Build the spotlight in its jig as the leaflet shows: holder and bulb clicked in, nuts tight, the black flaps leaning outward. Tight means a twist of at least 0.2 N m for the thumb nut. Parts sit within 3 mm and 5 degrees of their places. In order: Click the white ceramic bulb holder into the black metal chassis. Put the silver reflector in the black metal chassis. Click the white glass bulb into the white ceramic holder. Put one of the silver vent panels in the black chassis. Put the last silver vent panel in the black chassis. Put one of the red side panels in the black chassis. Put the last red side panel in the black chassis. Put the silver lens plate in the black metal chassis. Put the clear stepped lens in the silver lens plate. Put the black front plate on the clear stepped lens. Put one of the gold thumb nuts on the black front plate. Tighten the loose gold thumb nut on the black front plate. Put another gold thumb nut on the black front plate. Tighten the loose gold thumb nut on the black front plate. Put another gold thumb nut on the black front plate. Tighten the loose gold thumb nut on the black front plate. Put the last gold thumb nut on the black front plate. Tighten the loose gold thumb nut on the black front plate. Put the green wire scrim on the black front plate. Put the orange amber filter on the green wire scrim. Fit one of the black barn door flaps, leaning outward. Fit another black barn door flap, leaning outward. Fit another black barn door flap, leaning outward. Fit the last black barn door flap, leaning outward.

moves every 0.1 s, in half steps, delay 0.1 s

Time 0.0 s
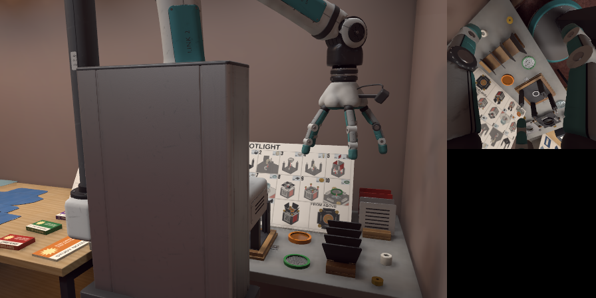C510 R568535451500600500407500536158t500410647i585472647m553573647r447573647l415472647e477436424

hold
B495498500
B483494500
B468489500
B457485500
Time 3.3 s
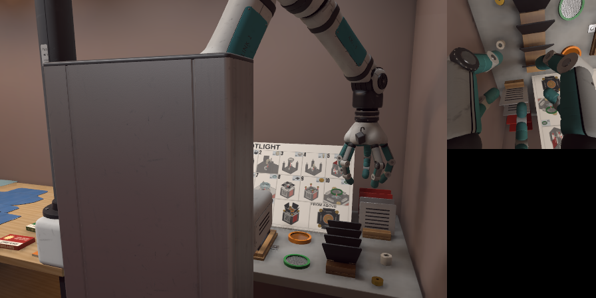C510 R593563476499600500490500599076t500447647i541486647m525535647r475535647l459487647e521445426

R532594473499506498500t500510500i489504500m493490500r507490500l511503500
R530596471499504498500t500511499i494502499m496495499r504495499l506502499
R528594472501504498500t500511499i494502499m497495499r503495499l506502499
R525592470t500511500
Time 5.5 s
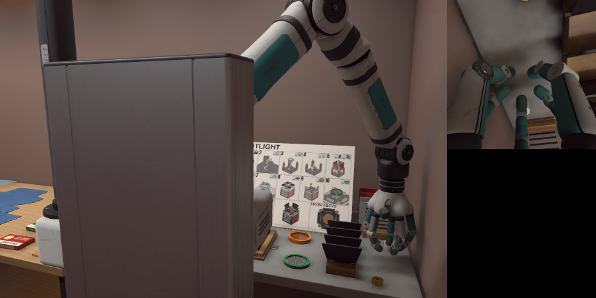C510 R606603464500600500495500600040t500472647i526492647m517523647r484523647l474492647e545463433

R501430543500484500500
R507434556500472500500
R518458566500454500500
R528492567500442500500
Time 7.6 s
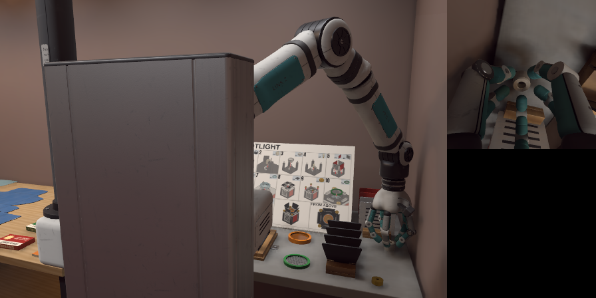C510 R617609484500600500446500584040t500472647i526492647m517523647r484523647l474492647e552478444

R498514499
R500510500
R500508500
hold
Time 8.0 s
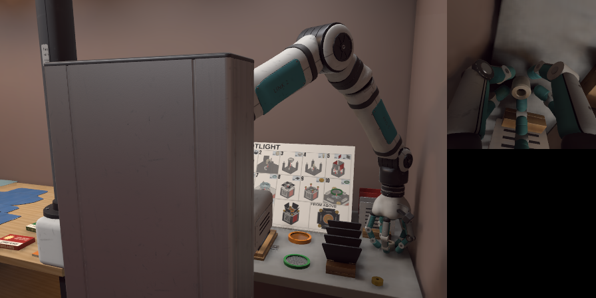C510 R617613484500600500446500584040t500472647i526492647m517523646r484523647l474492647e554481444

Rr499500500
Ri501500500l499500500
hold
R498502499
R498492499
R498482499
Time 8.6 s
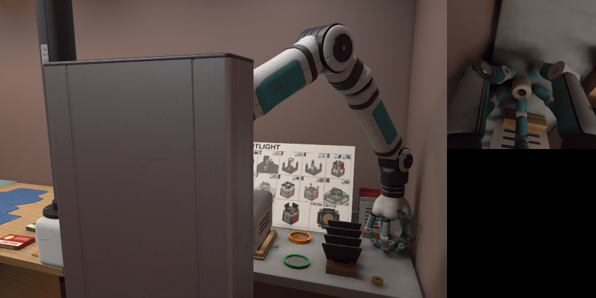C510 R617613484500600500446500584040t500472647i527492646m517523646r484522646l473492647e554481444

R499482498
hold
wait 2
Rt500504500i497501500m498497500r502498500l503501500
Rt500505500i496501500m497496500r503496500l505501500
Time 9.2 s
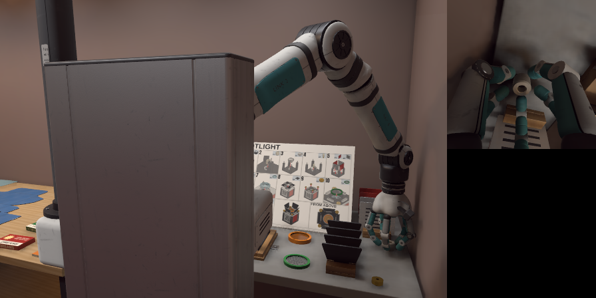C510 R617611484500600500446500584040t500472647i527492646m517523647r484522646l473492647e553479444

Rt500505500i495501500m497496500
Rt500505500i495501500m497496500r503496500l505501500
Rt500505500i495501500m497496500r503496500l505502500
Rt500505500i495502500m497496500r503496500l505502500
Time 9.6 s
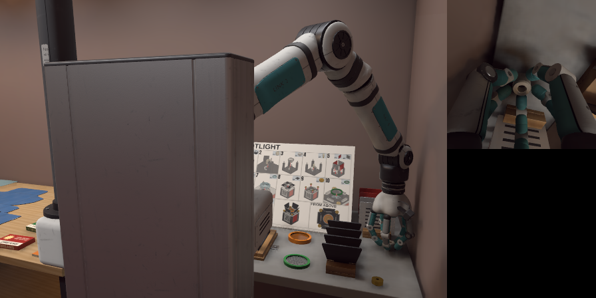C510 R617611484500600500446500584029t500478647i522493647m514519647r486519647l478493647e553479444

Rt500505500i495502500m497495500r503496500l505502500
Rt500500499i497501500m500500499r500500499l501500500
Rt500508495i489504494m492490493r507490493l512504493
Rt500516490i479507486m486481485r514481486l522507485
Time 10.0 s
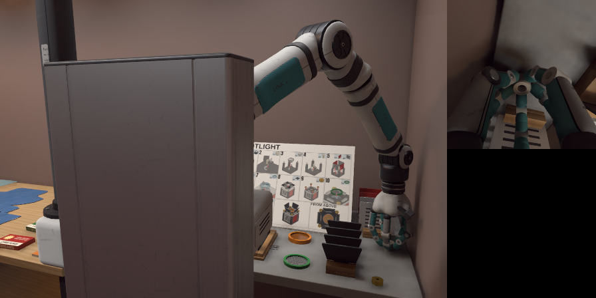C510 R617610484500600500446500584025t500480647i519494648m513517647r488517647l481494648e553479444

Rt500522487i472509479m482475479r518475480l529509479
Ri473509481m482476481r518476481
Rt500520488
Ri474508482
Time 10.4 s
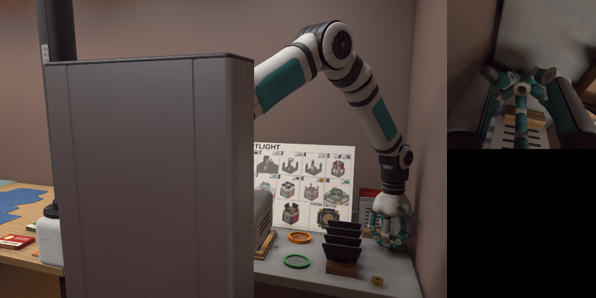C510 R617611484500600500446500584021t500482646i517495646m512515646r488515646l482495646e553479444

hold
hold
R494482500
R490464503
R481442505
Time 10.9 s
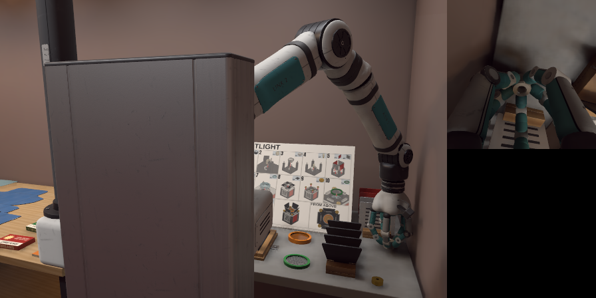C510 R617608484500600500446500584021t500482646i517494646m512515646r488515646l482495646e552479444

R469426508
R454410512m481478482l529507480
R442400515500502500500
R428402517501504502500
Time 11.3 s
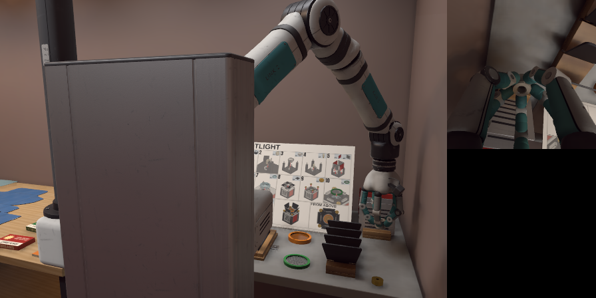C510 R607590487501600500446500584021t500482646i517495646m511515646r488515646l482494646e541464441

R417410516501506502500
R403428516499508502500
R392444514498508501500
R383466512501510502500
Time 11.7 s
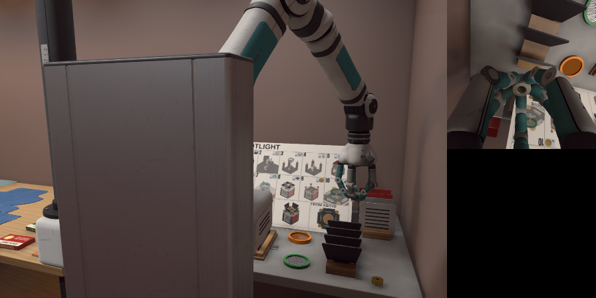C510 R591575491501600500450500587021t500482646i517495646m511515646r488515646l482494646e530454437

R381480511501512502500
R379490512501512502500
R377492512501512502500r519477481
R376492510501512502500
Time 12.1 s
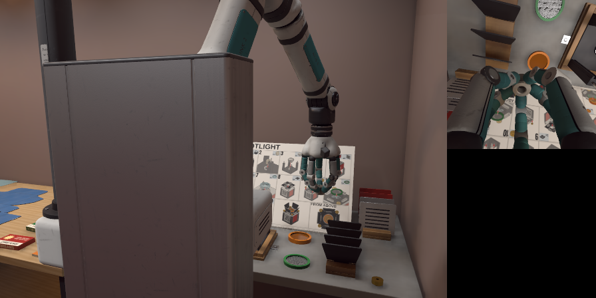C510 R565571494501600500458500591021t500482646i517495646m511515646r488515646l482494646e515445433

R378490510501512502500
R379490512501512502500
R379494512501512502500
R383510511501512502500
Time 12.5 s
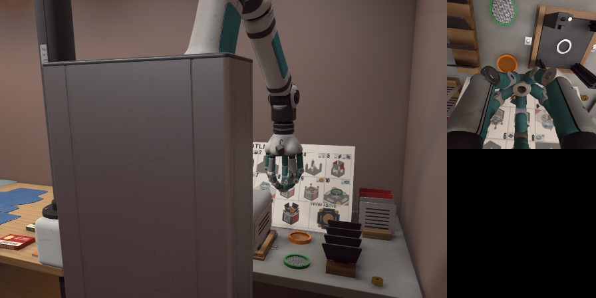C510 R539570496501600500466500594021t500482646i517495646m511515646r488515646l482494646e503441429

R389530511501510502500
R407560508501508502500
R429588506501506502500
R455602504501504502500
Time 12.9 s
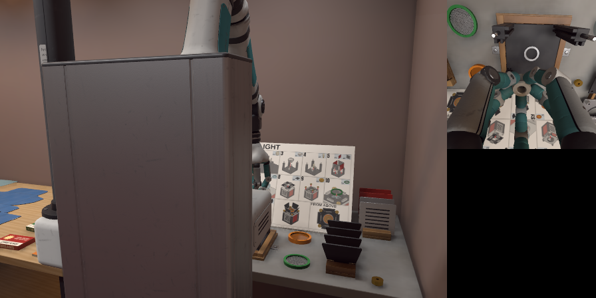C510 R517579499501600500473500596021t500482646i517495646m511515646r488515646l482494646e497440431

R476600502
R491582498501502502500m481479482r520478481l529508480
R497558497
R501530498
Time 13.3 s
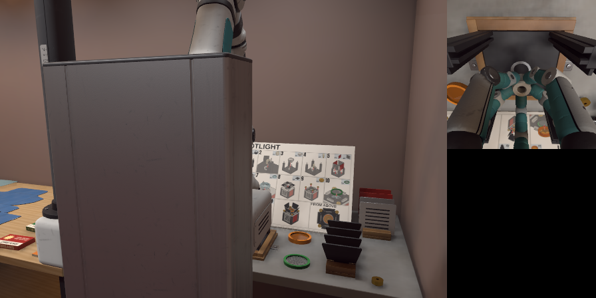C510 R512598499500600499475501597021t500482646i517495646m511515646r488515646l482495646e499448447

hold
hold
R499498498
hold
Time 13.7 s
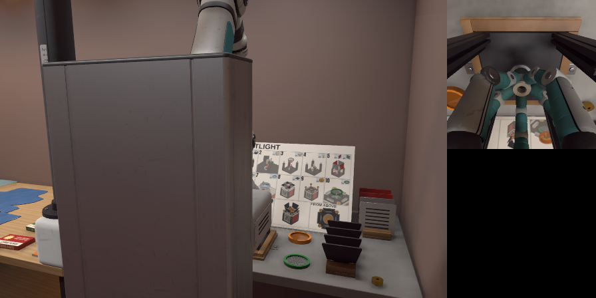C510 R512601499500600500475500597021t500482646i517495646m511515646r488516646l482495646e500450450

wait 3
R503498497
hold
R503498497
hold
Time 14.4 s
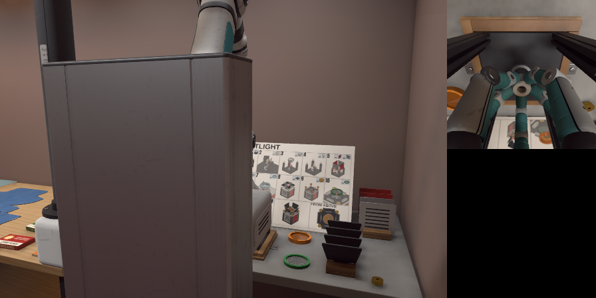C510 R512601499500600500475500597021t500482646i517495646m511515646r488516646l482495646e500450450

hold
hold
R501504496
R500510494502500499500t499519489i474507482m480479482
R501512496
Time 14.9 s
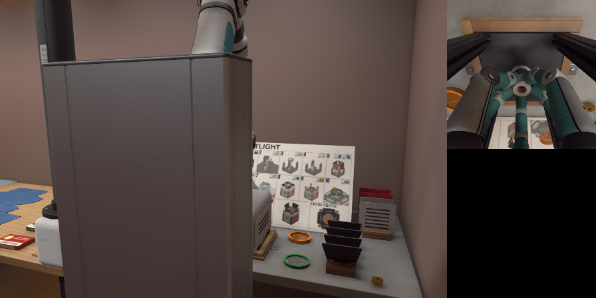C510 R512602499500600500475500597021t500482646i517495646m511516646r488516646l482495646e500450450

R501512496
R501512498
R501512498
R501512498
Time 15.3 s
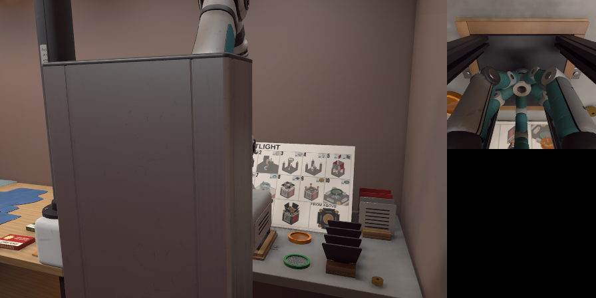C510 R512605499500600500475500597021t500482646i517494646m511516646r488515646l482495646e501451452

R501512498
R501512498
R501516498
R501516498
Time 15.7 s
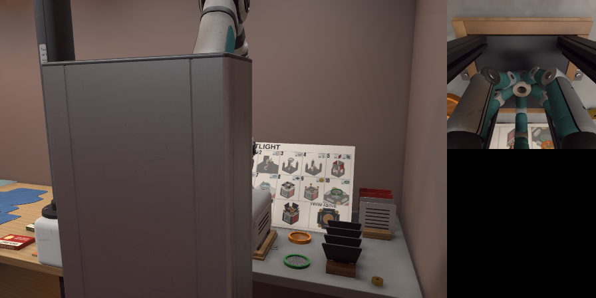C510 R512606499500600501475499597021t500483646i517494646m511516646r488516646l482495646e501452454

Rt500520488i474509482m483476481r517476481l528509481
R501508498
R501500498
R501496498
R501492498
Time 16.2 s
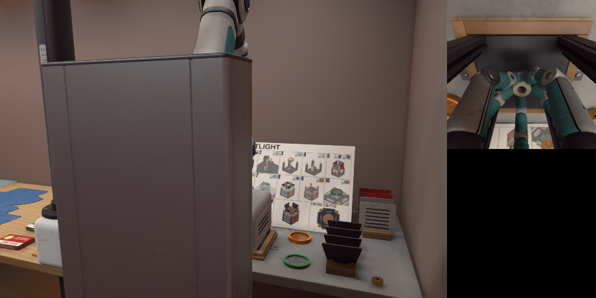C510 R512606499500600501475500597021t500483646i517495646m512515646r488515646l482495646e501452453

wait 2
Rt500515491i480506486m486482486r514482486l522506486
Rt500505497i493502496m495493496r505493496l508502496
Rt500499500i501500500m500501500r499500500l499500500
hold
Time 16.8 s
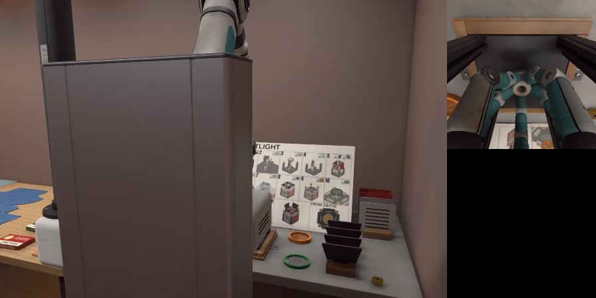C510 R512606499500600500475500597022t500482646i517494646m512515646r488516646l482494646e501452453

Rm500500499r500501500
Rt500500499i500500499m500500499r500500499l500500499
Rt500498499i502499499m501502499r499502499l498499499
Rt500494500i505498500m503504500r497504500l495498500
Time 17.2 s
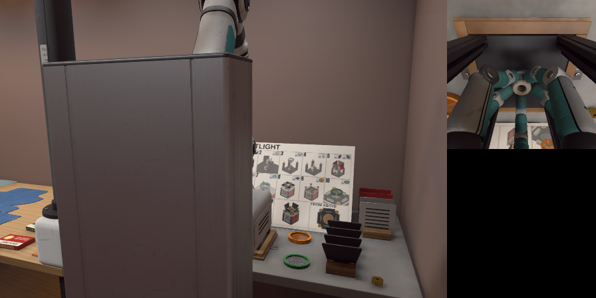C510 R512605499500600500475500597027t500480646i519494646m513518646r486517647l479494647e501452453

Ri506498500
Ri504499501r499502501
Rm500501500r500501500l499499500
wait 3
R499474498
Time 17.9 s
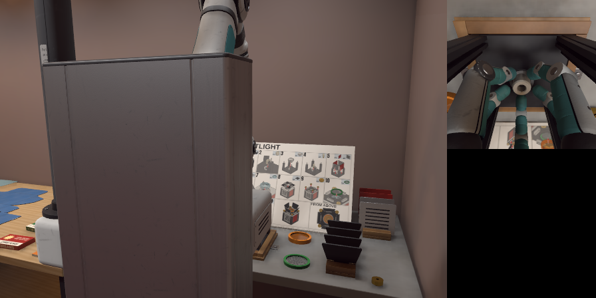C510 R512605499500600500475500597036t500474646i525492647m515521646r484521647l475492647e501452453

R499446498
R495416497500498500500
R487398499
R472388503500494500500
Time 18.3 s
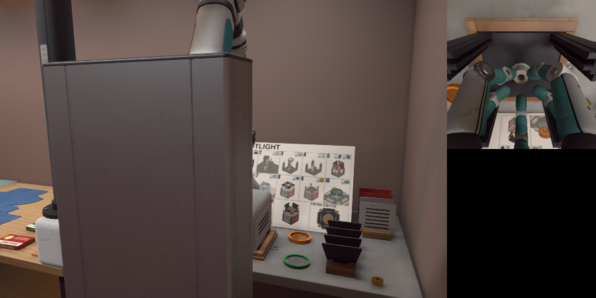C510 R512595499500600501474500597036t500474646i525492647m515521646r484521647l475492647e499447445

R456392506500490500500
R432414508498486501500
R410440512498482501500
R393474516498480501500
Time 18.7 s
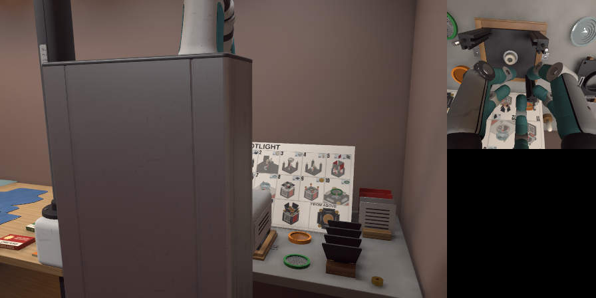C510 R502573500501600501468500595036t500474646i525492647m515521646r484521647l475492647e492439428

R385502518501478502500
R383526519501478502500
R386542516501478502500
R388550515499478502500
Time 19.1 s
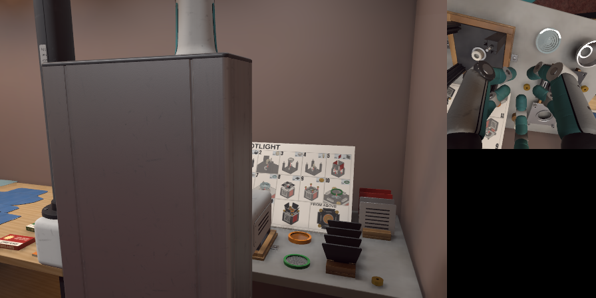C510 R475573504501600500452500588036t500474646i525492647m515521646r484521647l475492647e483441433

R390554515499478502500
R393556516501478502500
R394558516501478502500
R402560512501480502500
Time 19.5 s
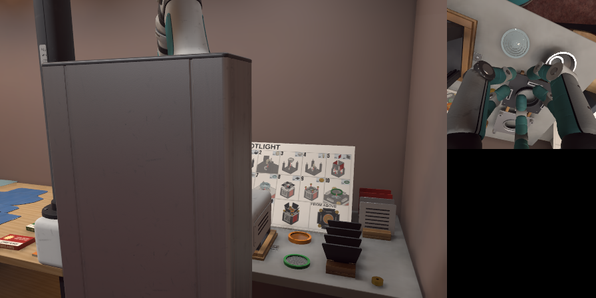C510 R455583508501600500440501580036t500474646i525492647m515521646r484521647l475492647e476446442

R412560511501484504500
R438552508501488504500
R462542504501492502500
R484524500
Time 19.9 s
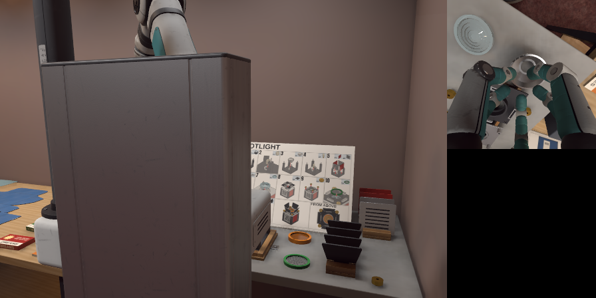C510 R437595511501600499431501572036t500474646i525492647m515521646r484521647l475492647e465454452

R495510497
hold
hold
hold
